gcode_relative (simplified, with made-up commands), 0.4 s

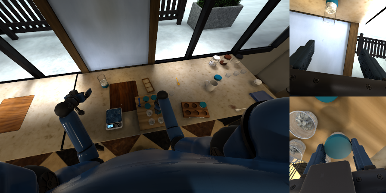R 461 -200 69, 0 0 -100, 71 -71 0, 57. L 576 330 312, 85 0 -53, 0 100 0, 94. Base. Head -10 57. Camera 99 -13 894, 53 -10 -84, -18 -98 0

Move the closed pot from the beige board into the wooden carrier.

T1 G91 G1 X2.8 Y-35.9 Z42.7 A0.0 B0.0 C0.0 S47.5
